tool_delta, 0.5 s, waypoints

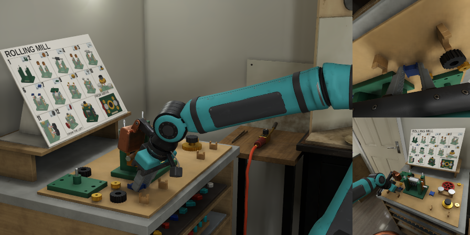R -94 549 1328, -39 86 33, -64 0 -77, 31. Camera 576, 0 27 96, 100 0 0

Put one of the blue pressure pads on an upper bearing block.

R478500464499500498469
